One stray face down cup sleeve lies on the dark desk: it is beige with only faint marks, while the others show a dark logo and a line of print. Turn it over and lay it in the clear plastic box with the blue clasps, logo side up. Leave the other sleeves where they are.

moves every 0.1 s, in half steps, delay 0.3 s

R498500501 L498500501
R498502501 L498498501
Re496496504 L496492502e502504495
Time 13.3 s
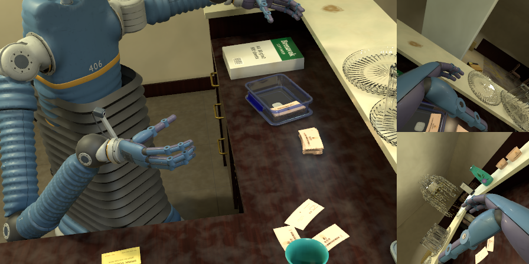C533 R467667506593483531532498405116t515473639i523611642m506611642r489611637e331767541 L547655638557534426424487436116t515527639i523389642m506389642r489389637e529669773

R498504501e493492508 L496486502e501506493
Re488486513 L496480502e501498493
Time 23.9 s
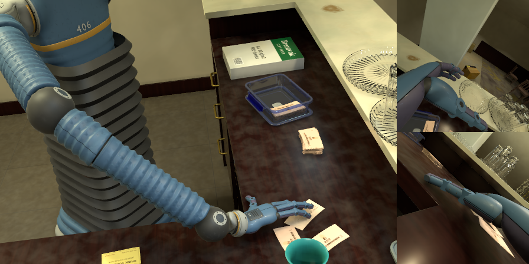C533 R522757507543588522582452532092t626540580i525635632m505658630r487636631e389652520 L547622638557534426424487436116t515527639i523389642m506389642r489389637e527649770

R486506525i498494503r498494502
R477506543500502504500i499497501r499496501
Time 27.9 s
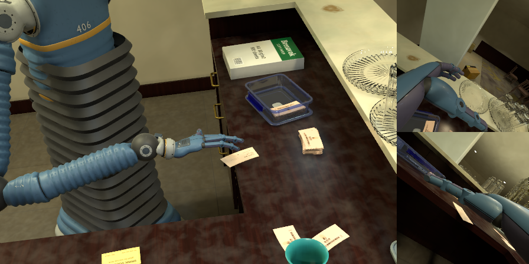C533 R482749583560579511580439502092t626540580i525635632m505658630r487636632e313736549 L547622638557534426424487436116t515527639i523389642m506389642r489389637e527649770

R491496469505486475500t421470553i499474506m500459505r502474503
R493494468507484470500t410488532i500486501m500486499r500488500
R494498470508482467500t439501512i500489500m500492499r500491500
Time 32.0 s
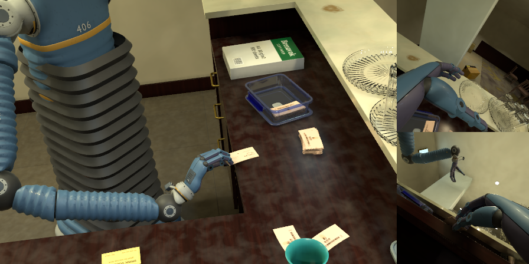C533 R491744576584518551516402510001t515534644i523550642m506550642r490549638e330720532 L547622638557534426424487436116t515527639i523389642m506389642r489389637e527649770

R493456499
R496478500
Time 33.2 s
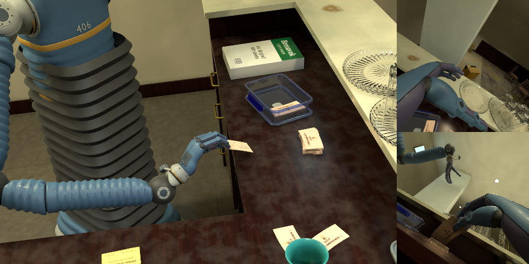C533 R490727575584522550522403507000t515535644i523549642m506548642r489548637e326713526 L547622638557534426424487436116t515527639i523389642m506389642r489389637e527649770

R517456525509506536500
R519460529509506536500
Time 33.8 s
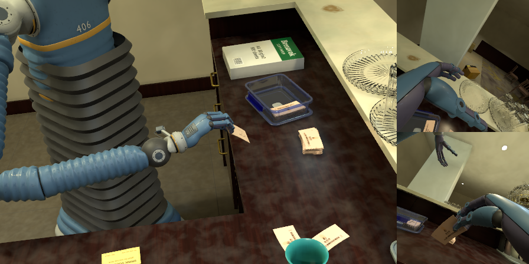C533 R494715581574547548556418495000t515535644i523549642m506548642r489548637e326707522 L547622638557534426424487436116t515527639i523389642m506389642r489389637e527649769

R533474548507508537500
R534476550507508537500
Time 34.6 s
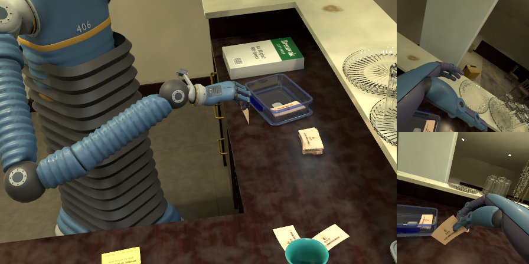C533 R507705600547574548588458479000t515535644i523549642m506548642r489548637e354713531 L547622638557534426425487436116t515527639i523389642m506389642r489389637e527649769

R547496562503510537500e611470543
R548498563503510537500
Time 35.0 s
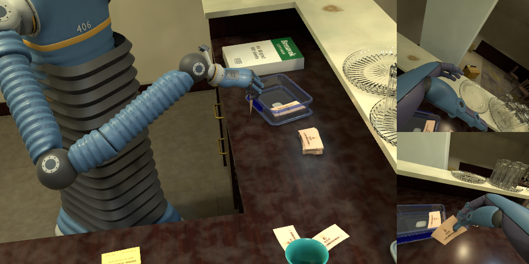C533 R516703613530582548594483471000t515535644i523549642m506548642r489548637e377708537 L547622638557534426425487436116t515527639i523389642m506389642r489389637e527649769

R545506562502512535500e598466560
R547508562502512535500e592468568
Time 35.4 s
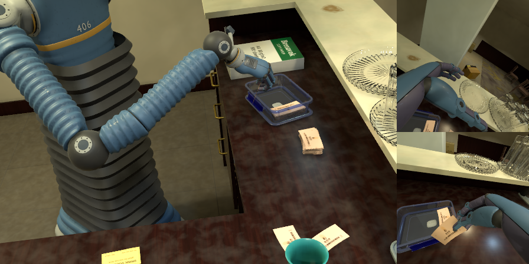C533 R525704626511586550593509464000t515535644i523549642m506548642r489548637e398701547 L547622638557534426425487436116t515527639i523389642m506389642r489389637e527649769

R540516554504514534500t502513499i498491496m500497498r501497499e576442553
R537518551502514535500e574422544
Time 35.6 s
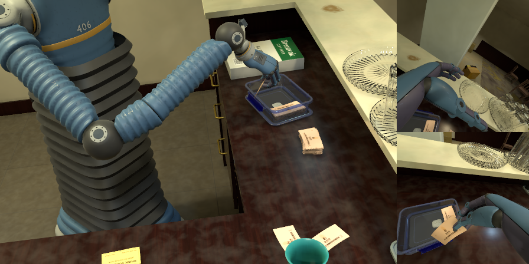C533 R529705632502586550589521461000t515535644i523549642m506548642r489548637e408698554 L547623638557534426425487436116t515527639i523389642m506389642r489389637e527649769

R536520545501516533500e566420543
R531524540503516532500e560430548
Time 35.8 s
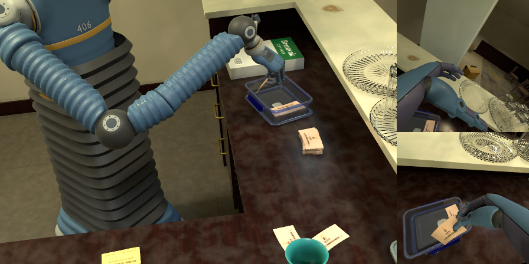C533 R534706639493585552584533457000t515535644i523549642m506548642r489548637e416694561 L547622638557534426425487436116t515527639i523389642m506389642r489389637e527649769

R524522530503514528500e546442542
R515516521502512521500e534452532
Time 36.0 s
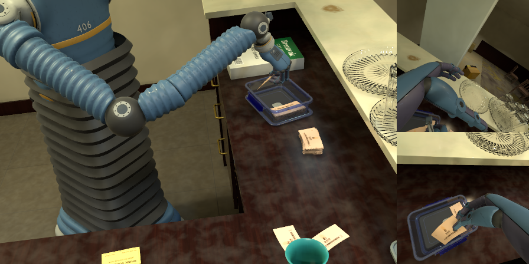C533 R537708644485583553577544453000t515536644i523549642m506548641r490547637e424686565 L547622638557534426425487436116t515527639i523389642m506389642r489389637e527649769

R508508512e521470519
hold
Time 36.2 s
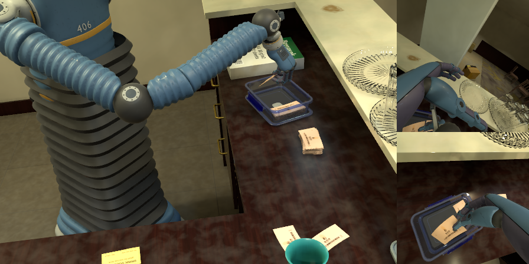C533 R541710649478580555568553449000t515536644i523549642m506548641r490547637e430679570 L547622638557534426425487436116t515527639i523389642m506389642r489389637e527649769

hold
hold
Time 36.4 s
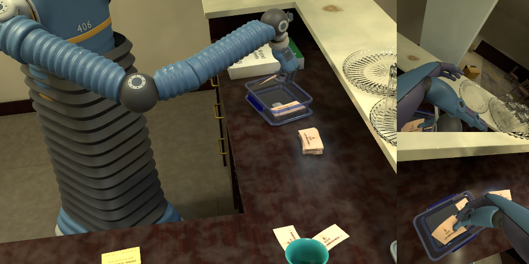C533 R543712651474578557561559447000t515536644i523549642m506548641r490547637e434674573 L547622638557534426425487436116t515527639i523389642m506389642r489389637e527649769

R497526504503504505500e506488504
R497554508505508511500e509480504
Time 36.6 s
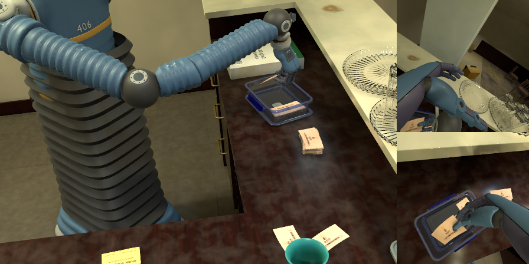C533 R543712652473577557559560447000t515536644i523549642m506548641r490547637e435672574 L547622638557534426424487436116t515527639i523389642m506389642r489389637e527649769

R497574508505508511500e509478504
R496574506504506507500e507482505
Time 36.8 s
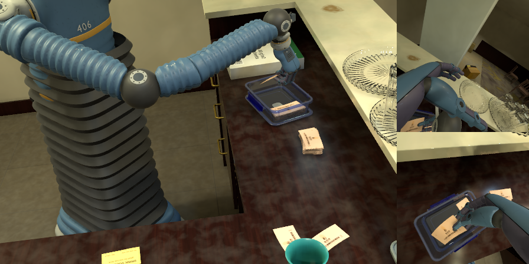C533 R543713652473577557559560447000t515536644i523549642m506548641r490547637e435673574 L547622638557534426424487436116t515527639i523389642m506389642r489389637e527649769

R496560504e505496506
R495540503
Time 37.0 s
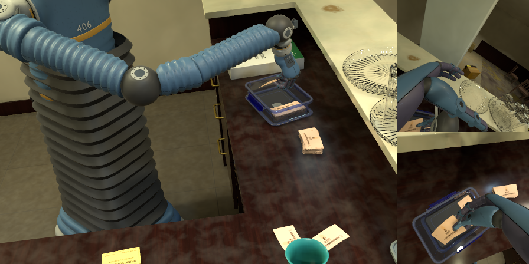C533 R543720653471575560555564446000t515536644i523549642m506548641r490547637e435671574 L547622638557534426425487436116t515527639i523389642m506389642r489389637e527649769

R496522500500500500500
hold
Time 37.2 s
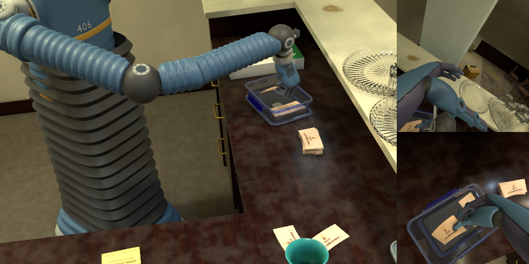C533 R543727654471573561552566446000t515536644i523549642m506548641r490547637e436669574 L547622638557534426424487436116t515527639i523389642m506389642r489389637e527649769

hold
hold
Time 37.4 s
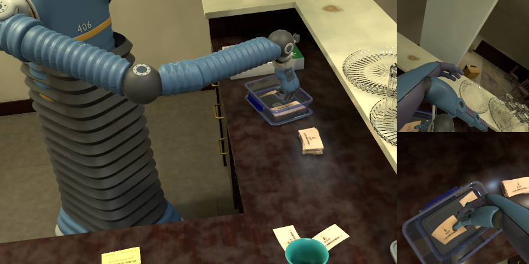C533 R543731654471573561552566446000t515536644i523549642m506548641r490547637e436669575 L547623638557534426424487436116t515527639i523389642m506389642r489389637e527649769

Rt501510499i498493497m500498499
Rt500503500i499498499m500499500r500499500
Rt500499500i500501500m500501500r500501500
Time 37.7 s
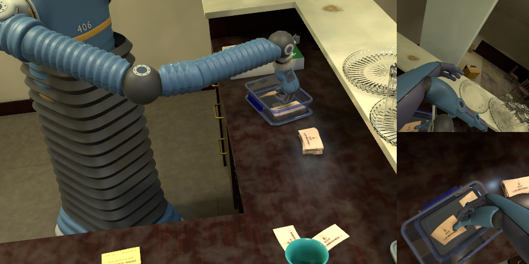C533 R543731654471573561552566446000t516536644i523549642m506548641r490547637e436670575 L547622638557534426424487436116t515527639i523389642m506389642r489389637e527649769

hold
Rt500499500r500501500
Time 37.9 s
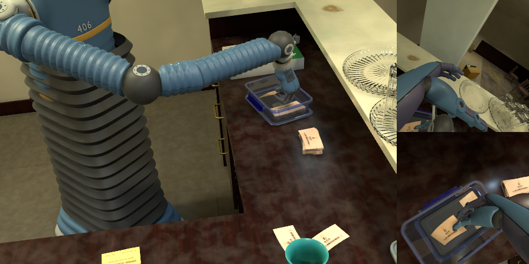C533 R543731654471573561552566446000t515535644i523549642m506548642r490547637e436670575 L547622638557534426424487436116t515527639i523389642m506389642r489389637e527649769

Ri500501500m500501500r500501500
Rt500497501i500503500m500503500r500503500
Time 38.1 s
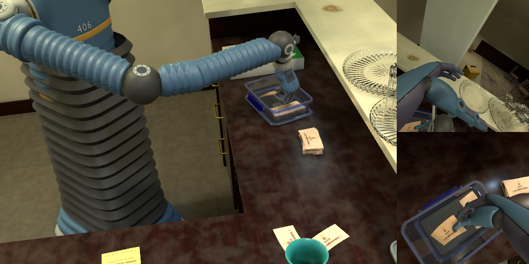C533 R543731654471573561552566446001t515534644i523551642m506549642r490548638e436670575 L547622638557534426424487436116t515527639i523389642m506389642r489389637e527649769

Rt500493501i500506500m500507500r500508500
Rt500494500
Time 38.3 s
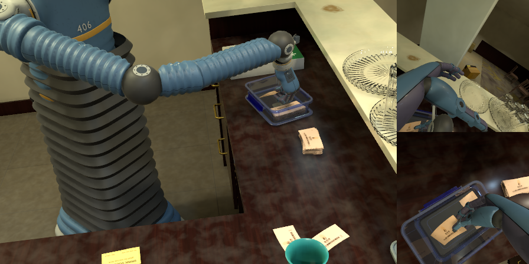C533 R543731654471573561552566446002t515533644i523551642m506549642r490549638e436670575 L547622638557534426424487436116t515527639i523389642m506389642r489389637e527649769

hold
Rr499502500
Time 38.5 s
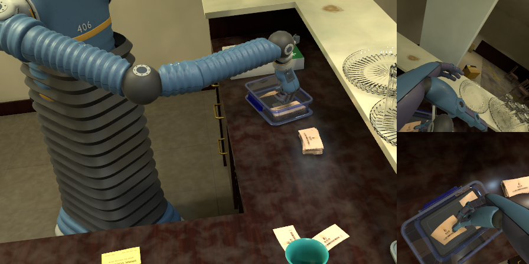C533 R543731654471573561552566446006t515532645i523553642m506552642r490551638e436670575 L547622638557534426424487436116t515527639i523389642m506389642r489389637e527649769

R502498495
R504494491
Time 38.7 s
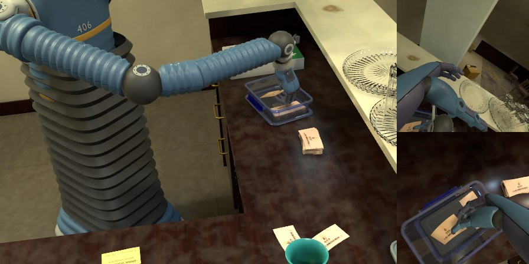C533 R543731654471573561552566446014t515527645i523557642m506556642r490556638e436670575 L547622638557534426424487436116t515527639i523389642m506389642r489389637e527649769

R508494485
R509494482
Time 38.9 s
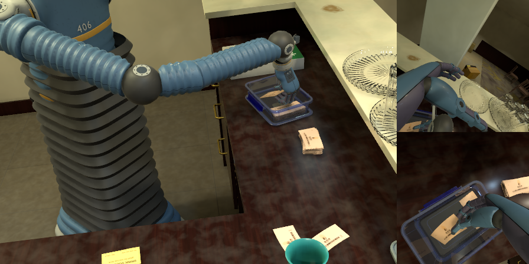C533 R543731654471573561552566446015t515527644i523557642m506556642r490557638e436670575 L547622638557534426424487436116t515527639i523389642m506389642r489389637e527649769

R512492480
R512488480
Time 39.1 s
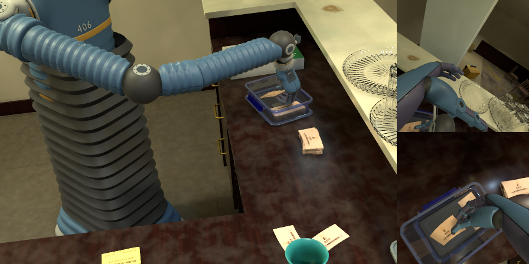C533 R544730653471573561552566446015t515527644i523557642m506556642r489557638e436669575 L547622638557534426424487436116t515527639i523389642m506389642r489389637e527649769

R511480481
R510474484
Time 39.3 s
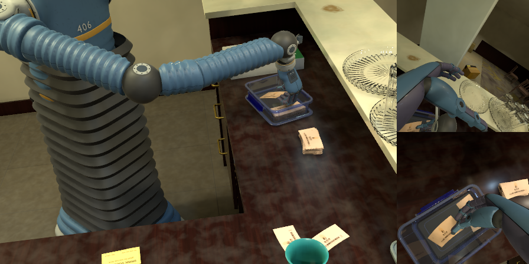C533 R545730651471573561552566446015t515527644i523557642m506557642r489558638e436669575 L547622638557534426424487436116t515527639i523389642m506389642r489389637e527649769

R504480489
hold
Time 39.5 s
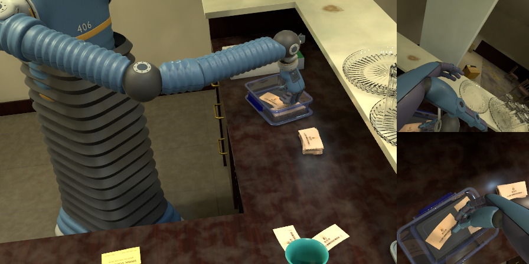C533 R546728649471573561552566446015t515527644i523557642m506557642r489558638e437668575 L547622638557534426424487436116t515527639i523389642m506389642r489389637e527649769

R497498499
hold
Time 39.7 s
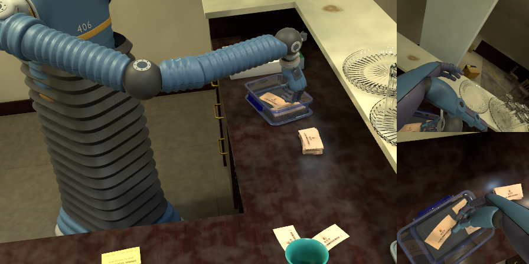C533 R548725647471573561552566446015t515527644i523557642m506557642r489558638e437666575 L547622638557534426424487436116t515527639i523389642m506389642r489389637e527649769

hold
R500462496t500496500i500503500m500504500r500503500
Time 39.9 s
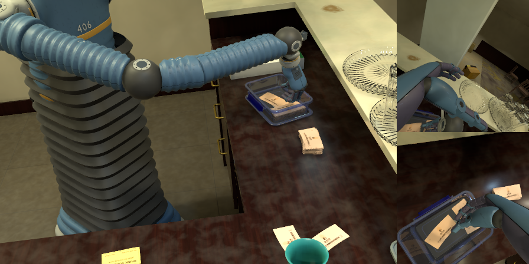C533 R548725647471573561552566446015t515527644i523557642m506557642r489558638e437666575 L547622638557534426424487436116t515527639i523389642m506389642r489389637e527649769

R499424489t500493500i500507500m500507500r500507500e508446489
R497398481t500490500i500509500m500509500r500509500e508418480
R491396478t500489500i500510500m500510501r500510500
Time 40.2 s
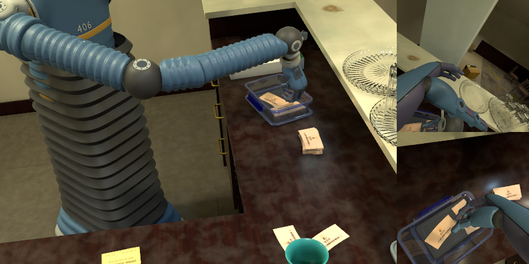C533 R548725647471573561552566446016t515527644i523557642m506557642r489558638e437666575 L547622638557534426424487436116t515527639i523389642m506389642r489389637e527649769

R483400475t500488500i500510500m500510501r500510500
R478416475t500489499i500510500m500511500r500511500e489446470
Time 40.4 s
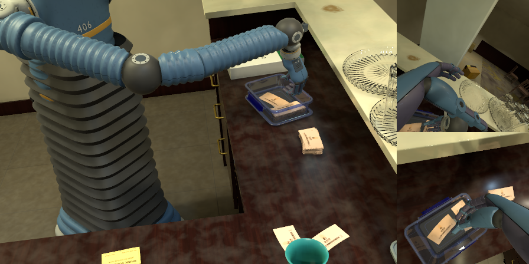C533 R548715645471573561552566446025t515522644i523562642m506562642r489563638e438661573 L547622638557534426424487436116t515527639i523389642m506389642r489389637e527649769

R483448484t500489499i500510500m500511500r500511500e492458479
Rt500489498i500511500m500510500r500510500
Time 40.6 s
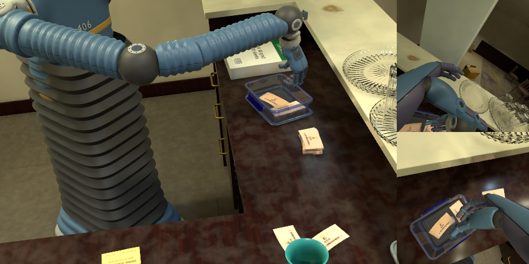C533 R547704643471574561552566446039t515514644i523569642m506569642r489569638e438652570 L547622638557534426424487436116t515527639i523389642m506389642r489389637e527649769

Rt500489498i500511500m500510500r500510500
Rt500490498i500511500m500510500r500510500
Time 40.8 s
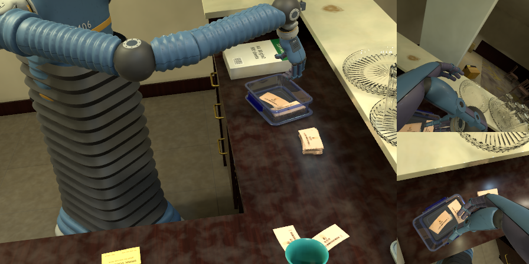C533 R545696640471574561552566446054t515507644i523576642m506576642r489577638e436647567 L547622638557534426424487436116t515527639i523389642m506389642r489389637e527649769

Rt500492499m500508500r500508500
hold
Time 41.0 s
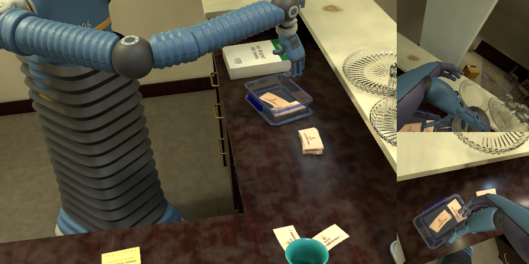C533 R545695640471573561552566446068t515500643i523583642m506583642r489584638e436644565 L547622638557534426424487436116t515527639i523389642m506389642r489389637e527649769

R497500499
hold
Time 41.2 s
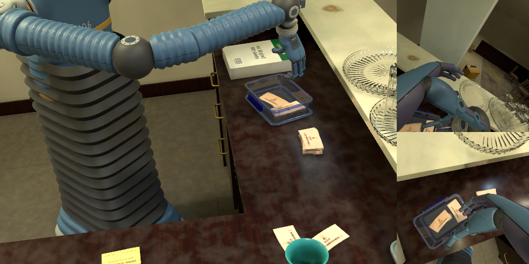C533 R545695640471573561552566446082t515493642i523590643m506590642r489590638e436644566 L547622638557534426424487436116t515527639i523389642m506389642r489389637e527649769

hold
hold
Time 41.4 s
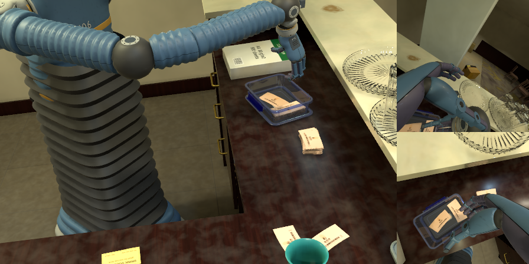C533 R545695640471573561552566446086t515491641i523592642m506592642r489593638e436644566 L547622638557534426424487436116t515527639i523389642m506389642r489389637e527649769

hold
hold
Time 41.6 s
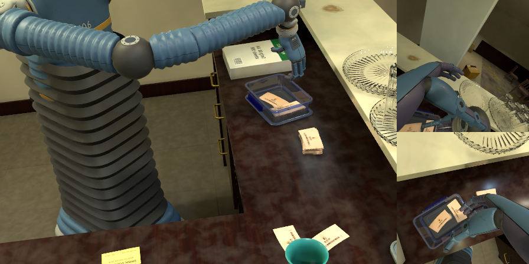C533 R545695640471573561552566446087t515490642i523592642m506592642r489593638e436644566 L547622638557534426424487436116t515527639i523389642m506389642r489389637e527649769

hold
hold
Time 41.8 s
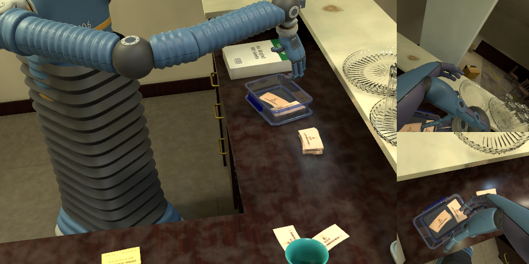C533 R545695640471573561552566446087t515490641i523592642m506592642r489593638e436644566 L547622638557534426424487436116t515527639i523389642m506389642r489389637e527649769

hold
hold
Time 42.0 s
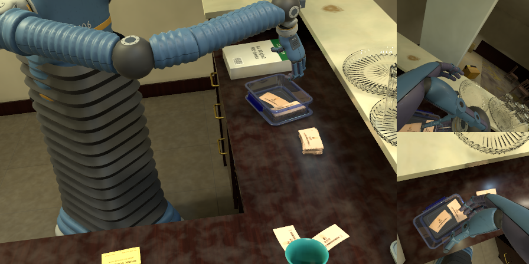C533 R545695640471573561552566446087t515490641i523592642m506592642r489593638e436644566 L547622638557534426424487436116t515527639i523389642m506389642r489389637e527649769

done
